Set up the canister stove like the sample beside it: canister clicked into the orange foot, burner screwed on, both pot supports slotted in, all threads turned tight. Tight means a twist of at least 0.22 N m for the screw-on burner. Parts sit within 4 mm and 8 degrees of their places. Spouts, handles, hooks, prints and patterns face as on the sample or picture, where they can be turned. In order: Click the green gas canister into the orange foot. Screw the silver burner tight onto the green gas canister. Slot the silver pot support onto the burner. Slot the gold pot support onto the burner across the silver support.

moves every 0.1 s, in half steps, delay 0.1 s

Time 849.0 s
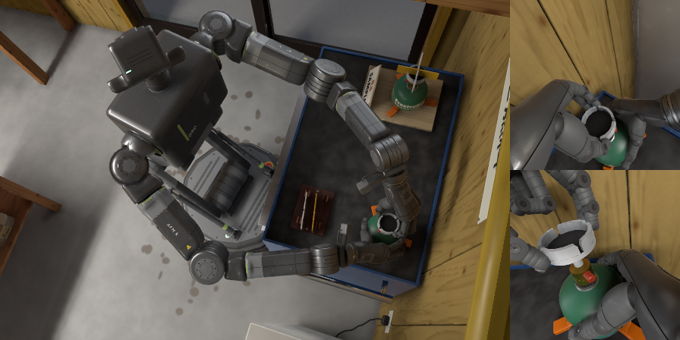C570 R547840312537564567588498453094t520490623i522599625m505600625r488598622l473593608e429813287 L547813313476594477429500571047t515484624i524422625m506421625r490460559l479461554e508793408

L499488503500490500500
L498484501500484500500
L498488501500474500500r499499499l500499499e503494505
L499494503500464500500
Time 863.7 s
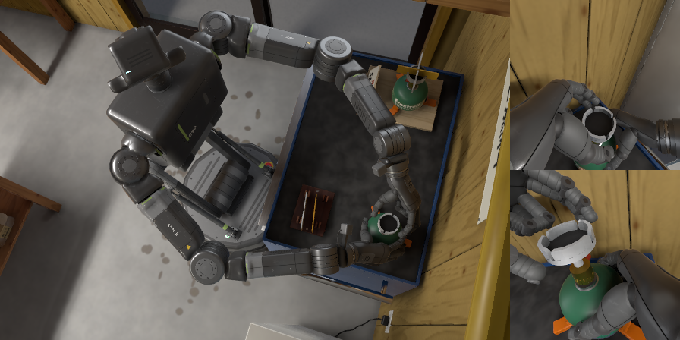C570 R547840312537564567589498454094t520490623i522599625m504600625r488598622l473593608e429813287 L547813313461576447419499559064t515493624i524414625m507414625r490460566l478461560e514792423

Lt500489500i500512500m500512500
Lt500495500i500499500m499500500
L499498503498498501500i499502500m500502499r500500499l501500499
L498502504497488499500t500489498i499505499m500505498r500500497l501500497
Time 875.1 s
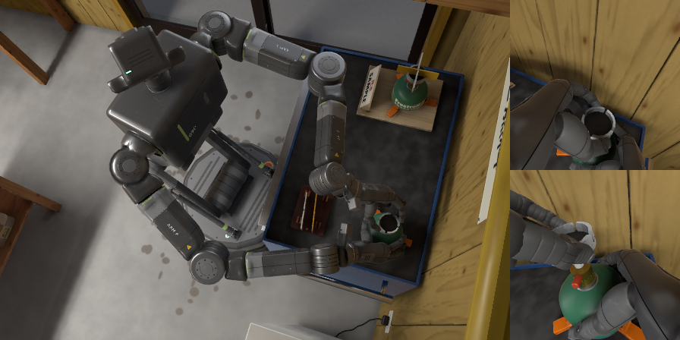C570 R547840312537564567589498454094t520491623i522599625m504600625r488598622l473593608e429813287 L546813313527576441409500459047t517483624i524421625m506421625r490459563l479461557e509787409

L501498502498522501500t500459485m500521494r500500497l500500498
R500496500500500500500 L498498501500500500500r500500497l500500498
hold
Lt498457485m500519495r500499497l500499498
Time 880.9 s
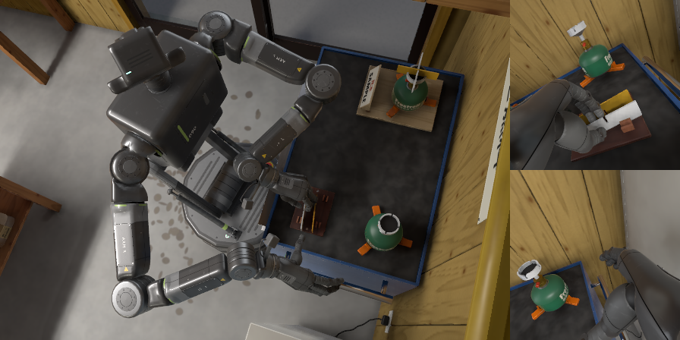C570 R503810289559564549563500423096t516474615i521619616m503619617r488620613l472615594e385800265 L491842332527594477406531516013t515467624i524439625m507439625r490460566l479461560e507792404

hold
hold
hold
L497498502
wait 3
L501498502t500497500i500502500m500502500
L502500503498498501500t500495500i500504500m500504500
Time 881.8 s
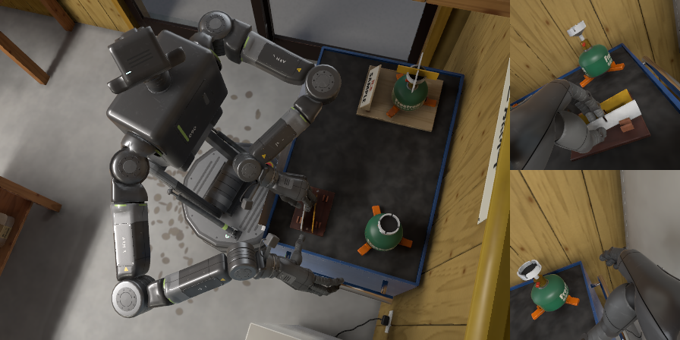C570 R503810289559564549563500423096t516474615i521619616m503619617r488620613l472615594e385800265 L491842332527594477406531516013t515467624i524439625m507439625r490460566l479461560e506792404

Li500504500m500504500
Lt500496500i500504500m500504500
Lt500496500i500505500m500504500
Lt500496500i500500499m500505500
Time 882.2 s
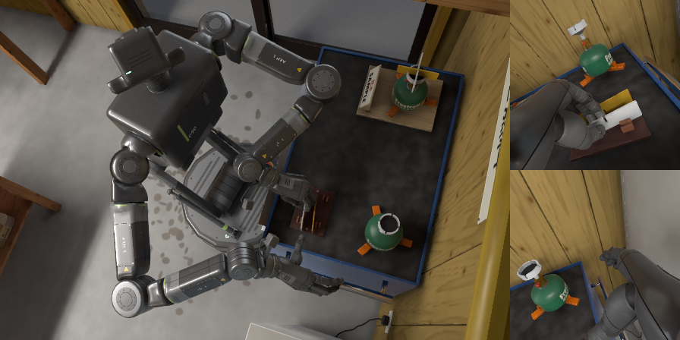C570 R503810289559564549563500423096t516474615i521619616m503619617r488620613l472615594e385800265 L491842332527594477406531515004t515462624i524443625m507444625r490460566l479461560e507792405

Lt500496500i500499500m499500500
R499498503 Lt501495498i499504499m499502498r500500499l500500499
Lt501489496i498509498m499506497r500500497l500500497
Lt502485493i498511496m500509495
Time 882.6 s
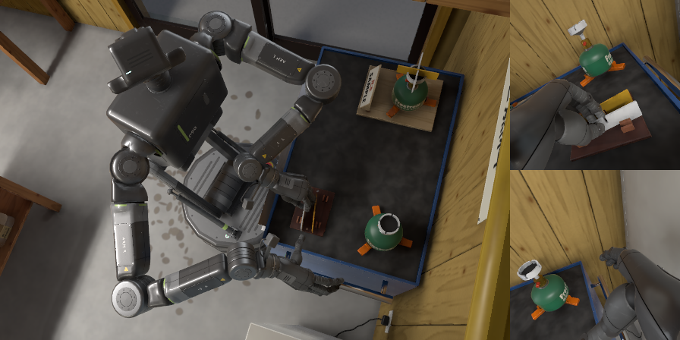C570 R503810289559564549563500423096t516474615i521619616m503619617r488620613l472615594e385800265 L491842332527594477406531515001t515459625i524443626m506444626r490460566l479461560e507792404

L499496503r500500497l501500497
L499492503t502485494m500509496r500500497
L497478502m499508497r500500497l501499498
L499460503i498509497r500500497l500500498
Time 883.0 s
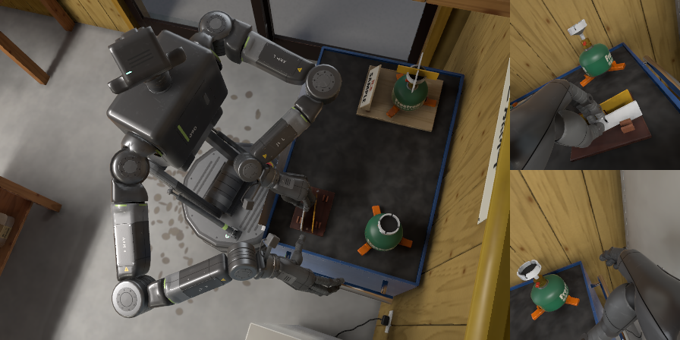C570 R503810289559564549563500423096t516474615i521619616m503619617r488620613l472615594e385800265 L491842332527594477406530515000t515459624i524446625m507446625r490460561l479461556e507792405

L507436500499502498500t501484494r500500497l500500498
L521422497e512452512
L545412489500506500500r500499498l500499498e518440526
L565414484500508500500e521442539
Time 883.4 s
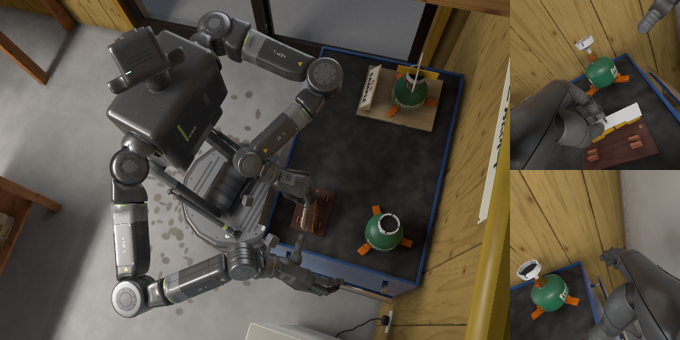C570 R503810289559564549563500423096t516474615i521619616m503619617r488620613l472615594e385800265 L493830331527593476406531516000t515460624i524447625m506447625r491460558l479460553e508787406

L580416482500510500500e520452544
L584418480500510500500i498507497r499499499l500499499e516452542
L587426478500510500500e512458539
L591428476497510499500e509464534
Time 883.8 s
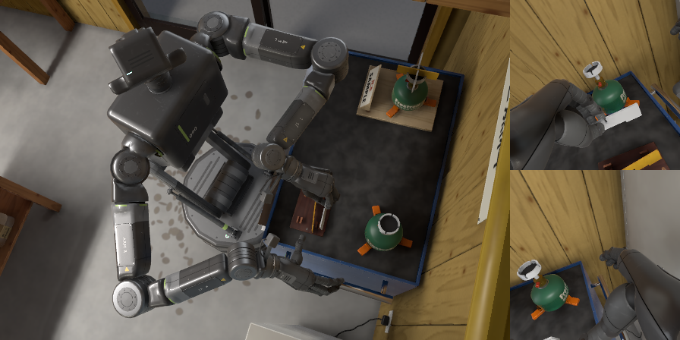C570 R503810289559564549563500423096t516474615i521619616m503619617r488620613l472615594e385801265 L509814327525594476407530522000t515460624i524447625m506447625r490459557l478459552e511777413

L595438476497512499500r500499499e507478526
L599442475497512499500e504482519
L604456475499512498500e503490512
L605466472499512498500e500496504
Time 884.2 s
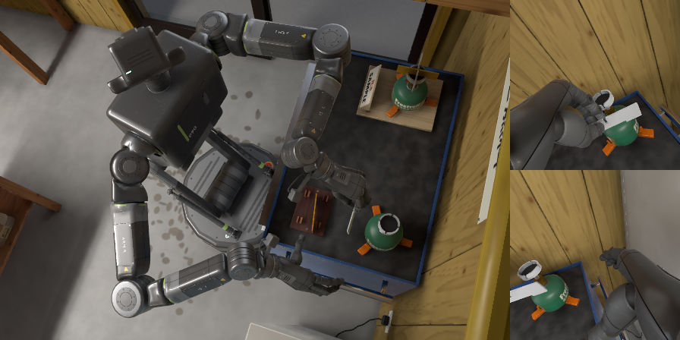C570 R503810289559564549563500423096t516474615i521619616m503619617r488620613l472615594e385800265 L528802321523594473409531529000t515460624i524447625m506447625r490458556l478459551e513771419

L595478476499512498500e499498498
L581490479497510499500
L553506487
L526518493500504500500
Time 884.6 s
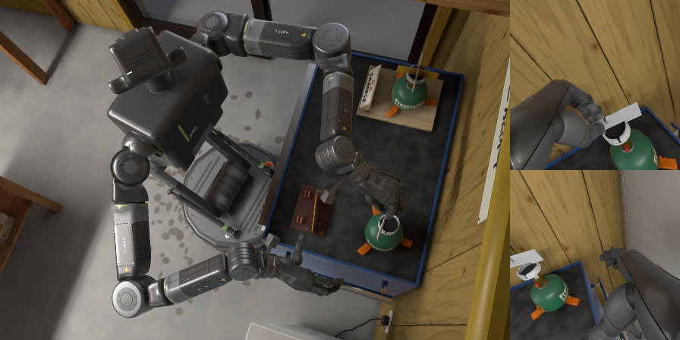C570 R503810289559564549563500423096t516474615i521619616m503619617r488620613l472615594e385800265 L546799316521593471412531536000t515460624i524447625m506447625r490458556l478459551e513770419

L509518499
hold
hold
hold
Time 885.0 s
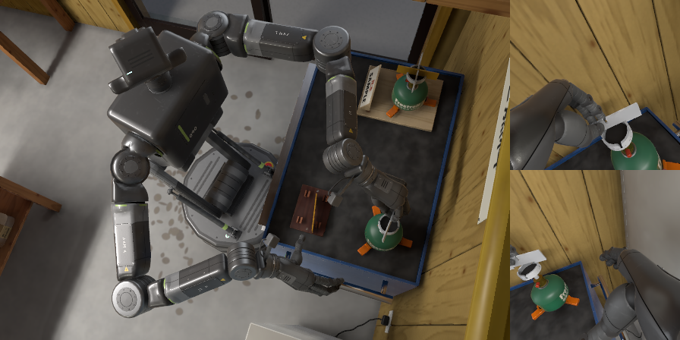C570 R503810289559564549563500423096t516474615i521619616m503619617r488620613l472615594e385800265 L548802316521594471412531537000t515460624i524447625m506447625r490458556l478459551e513772418

L499498503498498501500
L501498502501498509500
L502498499506496517500
L504498500507496519500
L503498501505496516500
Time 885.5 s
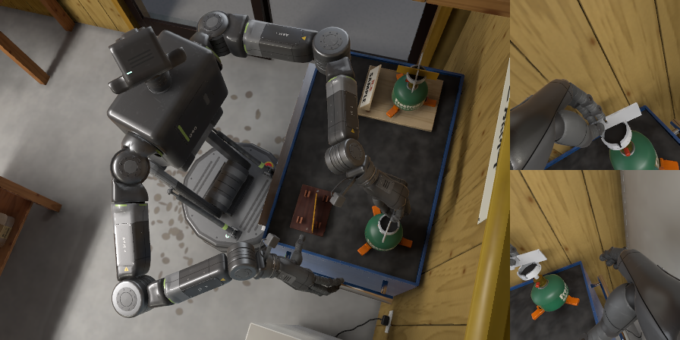C570 R503810289559564549563500423096t516474615i521619616m503619617r488620613l472615594e385800265 L548802315516595473410525536000t515460624i524447625m506447625r490458556l478459551e512772417

L501500502502498511500
L499502503
L499506503
L500508504
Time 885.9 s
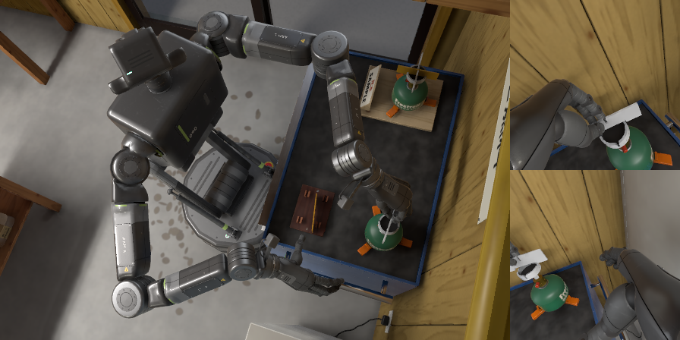C570 R503810289559564549563500423096t516474615i521619616m503619617r488620613l472615594e385800265 L548803315509597475408517535000t515460624i524447625m506447625r490458556l478459551e511772415

L498510504
L498508504
L499508503
L500508504
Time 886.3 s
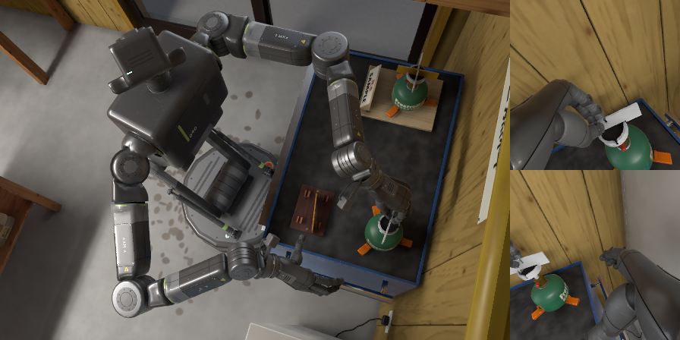C570 R503810289559564549563500423096t516474615i521619616m503619617r488620613l472615594e385800265 L548805315509596475408517535000t515460624i524447625m506447625r490458556l478459551e512773415

L500508504
L498508504
L499506503
L499504503
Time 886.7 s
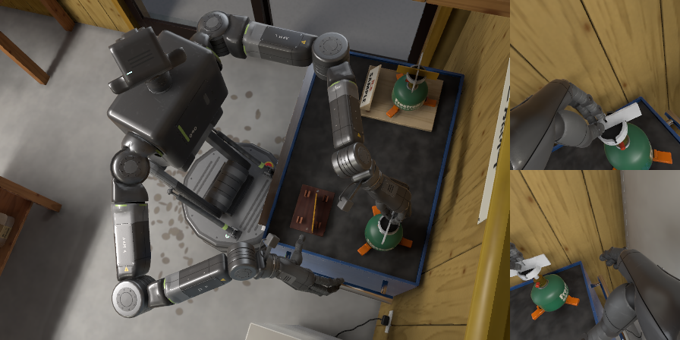C570 R503810289559564549563500423096t516474615i521619616m503619617r488620613l472615594e385800265 L548807315509596475408517535000t515460624i524447625m506447625r490458556l478459551e512774415

L499500503
hold
hold
Ri500499500
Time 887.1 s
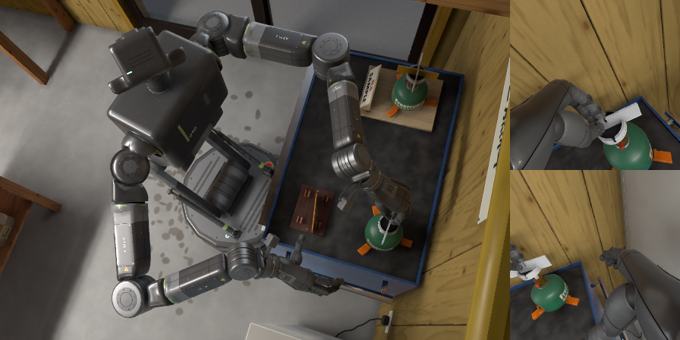C570 R503810289559564549563500423096t516474615i521619616m503619617r488620613l472615594e385800265 L548808315509596475408517535000t515459624i524447625m506447625r490458556l478459551e512775415

Rt500503503i501496503m501498502r500491503l500500499
Rt500507505i501492506m502494504r499459504l501479511
Rt500511507i502490507m502490507r501427479l504442506
Rt502510505i502490505m502490506r502436453l507429478
Rt500507503m501493504r502467456l506452455
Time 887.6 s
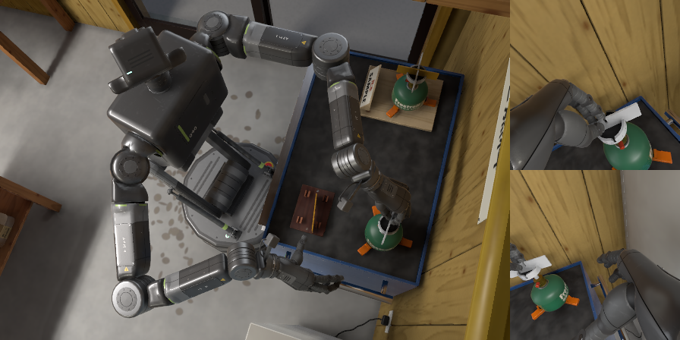C570 R503810289559564549563500423096t515481620i523612622m505614621r487573614l473587606e385800265 L548808315509596475408517535000t515459624i524447625m506447625r490458556l478459551e512775415

Rr501493478l503483463
hold
Rr501500498l500500496
R499498505498500501500t499507501i500494501m500497500r500500496l500501498 Lt501487495i499505498m499506497
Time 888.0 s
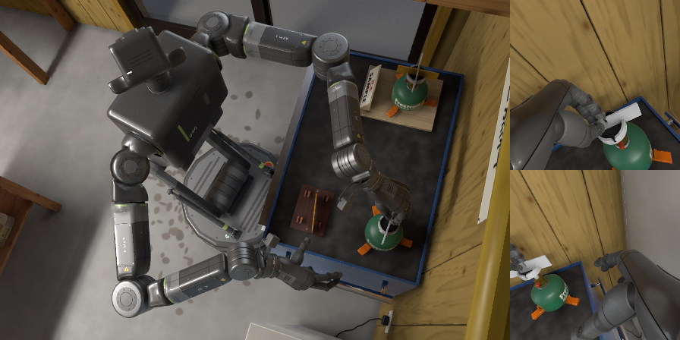C570 R503810289559564549563500423096t516488623i524606624m506607625r490540571l479538562e385800265 L548808315509596475408517535000t515459624i524447625m506447625r490458556l478459551e512775415

R499502514496494500500t499513501i500489501m500491500 Lt500496499i500502500m500502499
R498508527491486501500t500515501i500486501m500488500 Lt500501500i500499500m500499500
R496516540485476502500t500513500i500488500m500488500 L500496504t500501500i500499500m500499500
R493522551483470503500t500512500i500488500m500488500 L500494504t500502500i500498500m500498500
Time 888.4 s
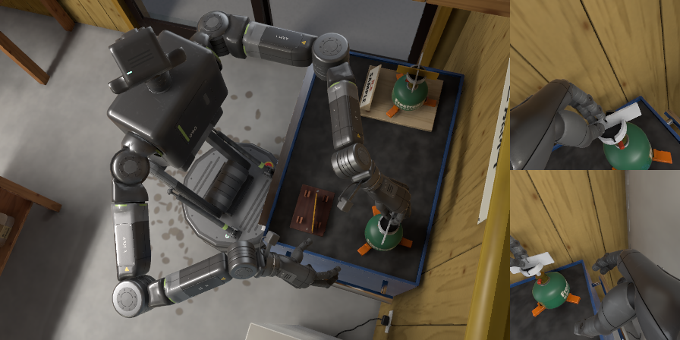C570 R503811291557566549566498425081t515500624i524594625m506598625r490540567l478539560e385800265 L548808315509596475408517535000t515461624i524446626m506446625r490458556l478459551e512775415

R494522555481466504500t500514500i500489500m500488500 L501474506t500502500i500498500m500498500
R492524556480466502500t500515500i500488500m500488500 L504452514497498502500t500505500i500495500m500494500r500501501l500501501e500474512
R492522556479466503500t500512500i500488500m500488500 L511442542486498508500t500507500i500493500m500493500r500503503l500501504
R493524558480466502500t500509500i500488500m500488500 L521450574476498514500r500501506l500501503
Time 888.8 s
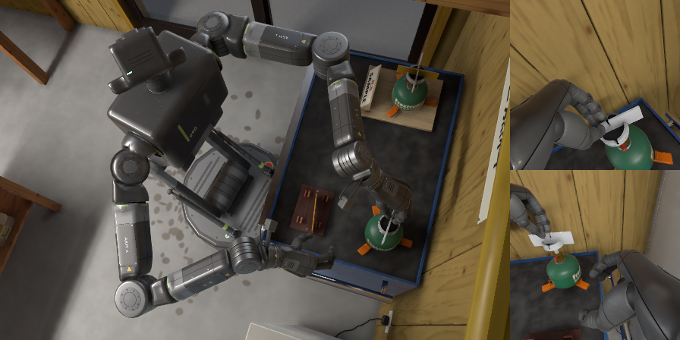C570 R501816300545573552581492442049t515517624i524579626m506583625r490540567l478539560e387801265 L549804316508596475408517535006t514464624i524443625m506442625r490458556l478459551e512772415

R496524559481466504500t500509500i500488500m500488500 L527468596468498521500r500501505l501501506
R496530559481466504500t500504500i500494500m500488500 L530484601465498523500
R494534555479466503500t500503500i500496500m500495500 L529492599465498523500r500500502e510536618
R493538554480468502500t500500499 L529494595466498521500r500500502e501534614
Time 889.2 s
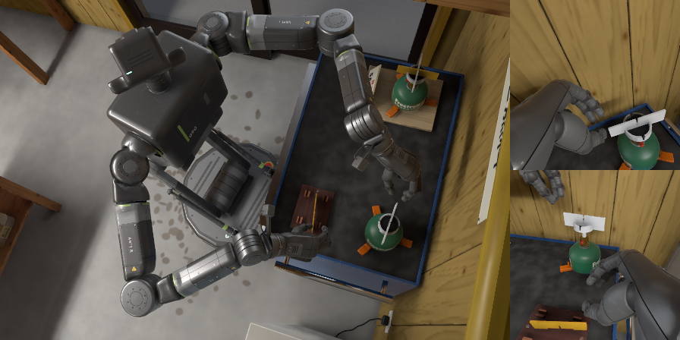C570 R500822311531581550592487463023t515528625i524565626m506567626r490540567l478539560e390801266 L553797331498590457405512530017t514469624i524437626m506437625r490460562l479461558e516775435

R491544547483472503500t501507498i499495499m500498499r500501498l500500499 L527492596466498521500r500500502l500500501e493534609
R491550540488476503500t500501500i500499500m500498500r500500499 L527496596466498521500r500500502e485536607
R495546526492484502500t500503499i499498499m500497499r500500499 L525494588467500520500
R498536513t501510497i499495498m500494498r500500497l501500498 L522496575473500517500
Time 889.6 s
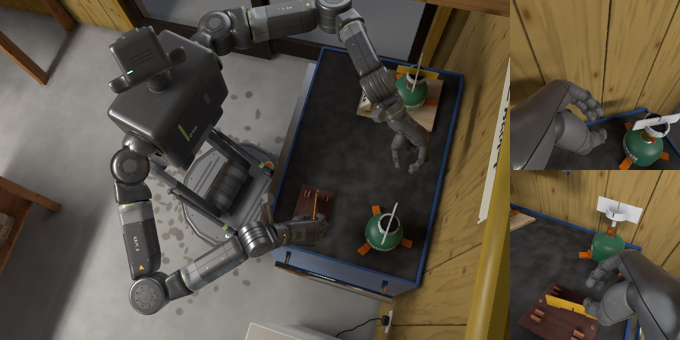C570 R498831320520587545598486483016t516532623i524561625m506564625r490540566l478539559e394804267 L558795348487577437404505527017t515469624i524437626m506437625r490460565l479461559e515782457

R499520503t500499501i500501500m500500501r500500501l501500500 L515496556482500513500
Ri501503501m500502501r500500501 L508496537487498510500
Rt499494502 L503496517r500500501
R497498499 L500498507
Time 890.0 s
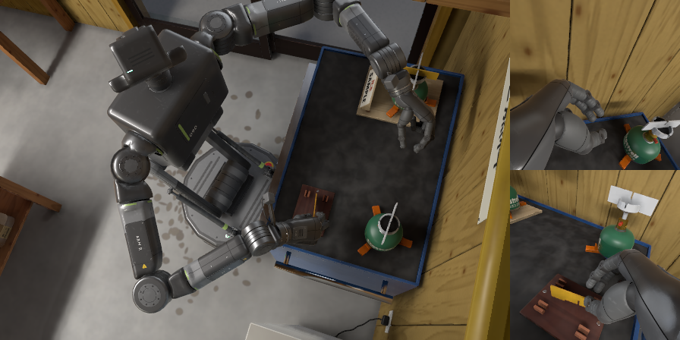C570 R498836322518588545598486487015t515533624i523561625m506562625r490540566l479539559e395806268 L562794360481565427403500526017t515469624i524437626m506437625r490460565l479461559e512786469

L498498501
hold
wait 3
R496498498 L496498498
hold
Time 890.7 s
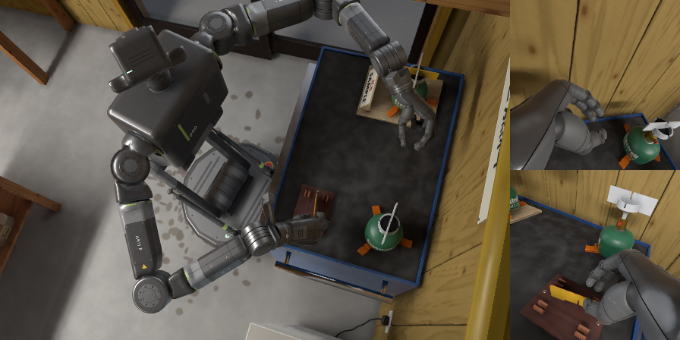C570 R498836322518588545598486487018t515531624i524563625m506563625r490540566l479539559e395806268 L562794361480565426403500525017t515469624i524437626m506437625r490460566l479461559e511786470

R496498498 L495498499
hold
hold
L498498501
R498504501499500498500
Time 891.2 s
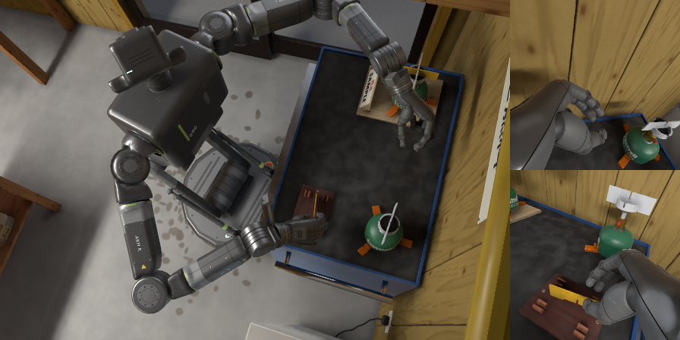C570 R498836321518588545598486487018t515531624i524563625m506563625r490540566l479539559e394805268 L562795360480565426403500525017t515469624i524437626m506437625r490460566l479461559e511786470

R497518502
R497528502
R497532502e497508502
R498524501
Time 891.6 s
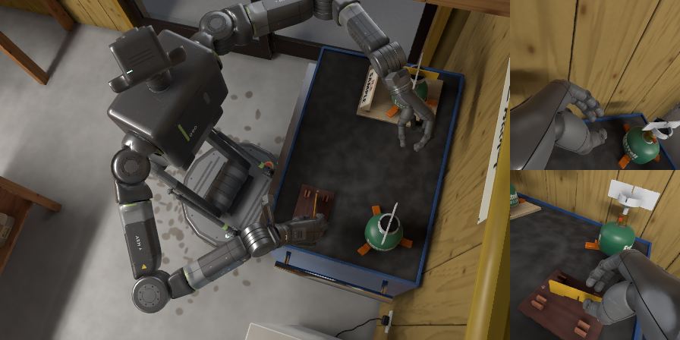C570 R498840321519588544598486487018t515531624i524563625m506563625r490540566l479539559e394807268 L562795360480565426403500525017t515469624i524437626m506437625r490460566l479461559e511786470

hold
hold
hold
R498500501t500503500i500497500m500497500
Rt500505500i500495500m500495500
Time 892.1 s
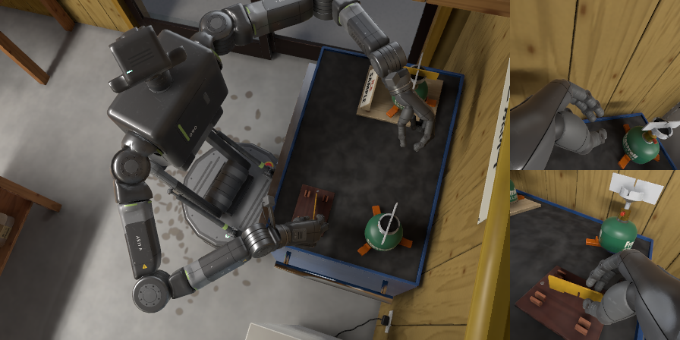C570 R498842321519588544598486487018t515531624i524563625m506563625r490540566l479539559e394807268 L562795360480565426403500525017t515469624i524437626m506437625r490460566l479461559e511786470

R498502501503500501500t500505500i500495500m500495500
Rt500504500i500495500m500495500
Rt500504500i500495500m500495500
Rt500504500i500495500m500495500
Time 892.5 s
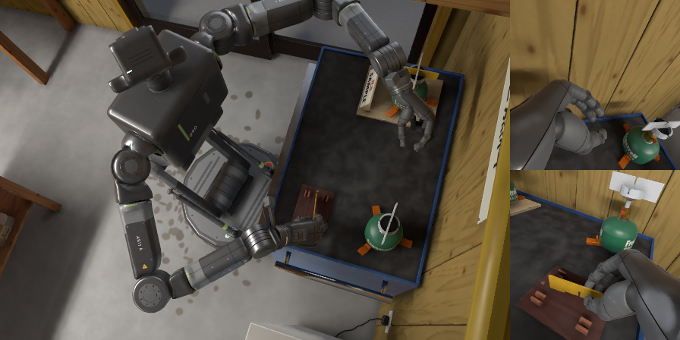C570 R498843322518587545598486487006t515536624i524556626m506557625r490540566l479539559e394808268 L562795360480565426403500525017t515469624i524437626m506437625r490460566l479461559e511786470

Rt500504500i500495500m500495500
Rt500501500i499498500m500499500
Rt500507497i498496498m500498498r500500499
R497498499t501514494i498494497m500495496r500500497l500500497
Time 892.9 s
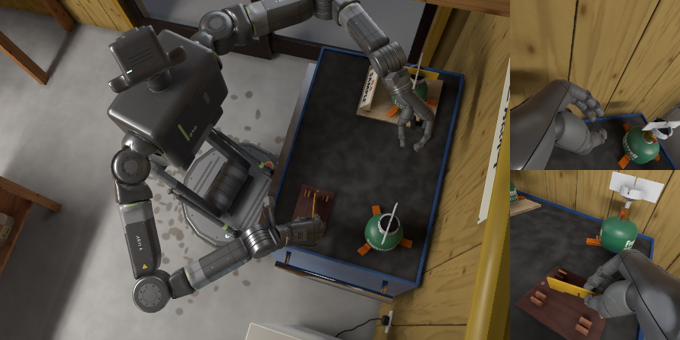C570 R498843322519587545598486487001t515538625i524553626m506553626r490540566l479539559e394808268 L562795360480565426403500525017t515469624i524437626m506437625r490460566l479461559e511786470

R497496499t502518493i498493497m499493496
R498490501t502516494r500500497
R498478501i498492497r500500497l501501498
R498462501l501501498
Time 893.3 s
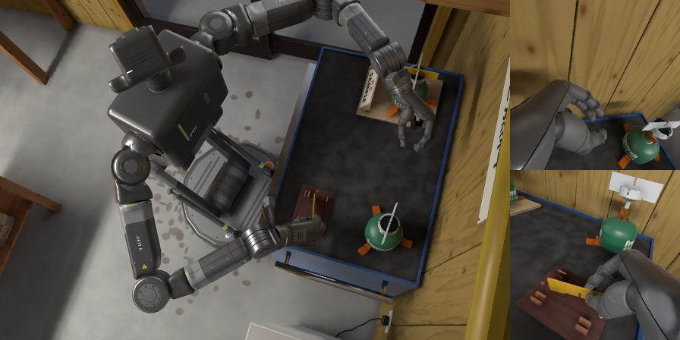C570 R498842322518587545598486487000t515540624i523553626m505553625r490540562l479539556e394808268 L562795360480565426403500525017t515469624i524437626m506437625r490460566l479461559e511786470

R502436499499504498500r500500497l501501498
R504414500500510500500l500500498
R513396499500520500500r500501497l500500498
R522386498500530500500
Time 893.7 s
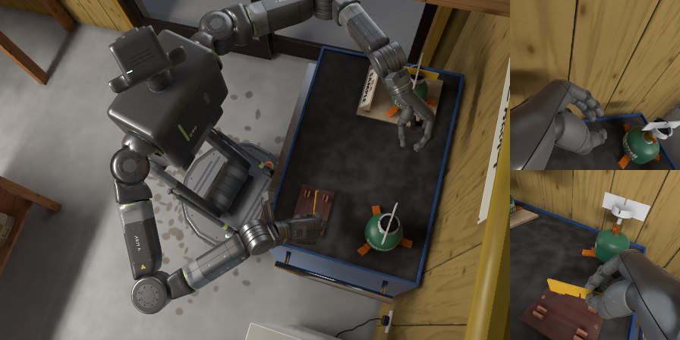C570 R499829321521587544597486482000t515540624i523553626m505553625r490540559l479540553e395804267 L562795360480565426403500525017t515469624i524437626m506437625r490460566l479461559e511786470

R528382497500538500500l500501498e555454502
R528382497500540500500e562446507
R528382497500540500500r500501499e568442513
R530384496500542500500e575438520
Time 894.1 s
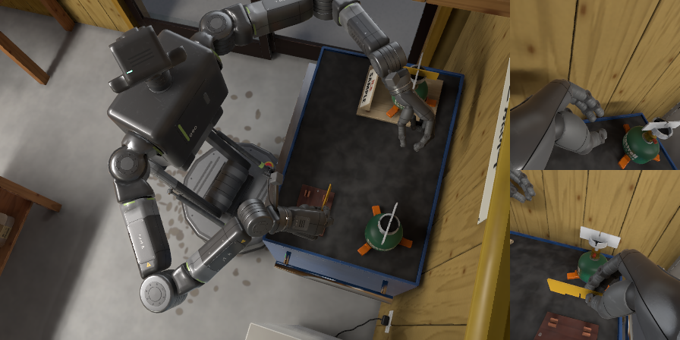C570 R505807320531587538590486459000t515540624i523553626m505553625r490541557l478541551e404796268 L562795360480565426403500525017t515469624i524437626m506437625r490460566l479461559e511786470

R530388496500542500500e575436525
R529392499500542500500r499501499e575430532
R529402499500542500500e571432537
R529414499499542498500e566436540
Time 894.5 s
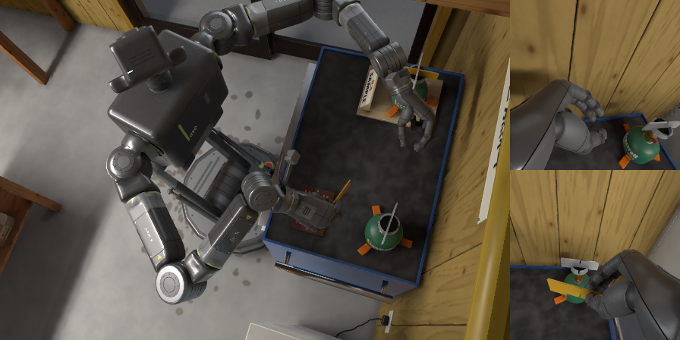C570 R511786319540587528575487435000t515540624i523553626m505553625r490542556l478541551e419783272 L562795360480565426403500525017t515469624i524437626m506437625r490460566l479461559e511786470

R528430497498542501500e558440542
R530438496498540501500
R530456496500540500500
R531466498499542498500
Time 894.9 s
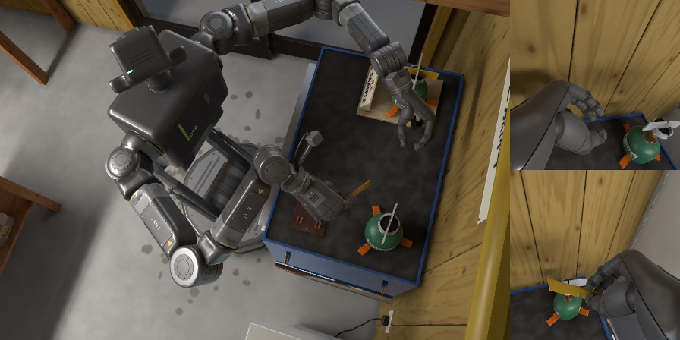C570 R518773318545588516555487417000t515540624i523553626m505553625r489542556l478541551e430771280 L562795361480565426403500525017t515469624i524437626m506437625r490460566l479461559e511786470

R531484498499542498500
R533494497500542500500
R532510495500542500500e540478551
R530520496500542500500e535472551
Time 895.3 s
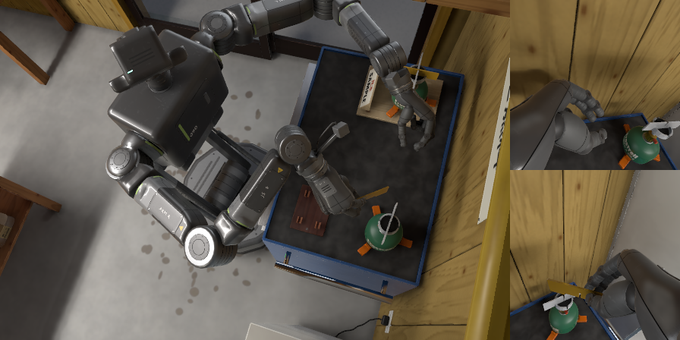C570 R525770317548588503529487405000t515540624i523553626m505553625r489542556l478541551e440765290 L562795361480565426403500525017t515469624i524437626m506437625r490460566l479461559e511786470

R528534497499542498500e530470550
R531544498499542498500e531472556
R530552496500542500500e532478560
R530552496500540500500e536486567
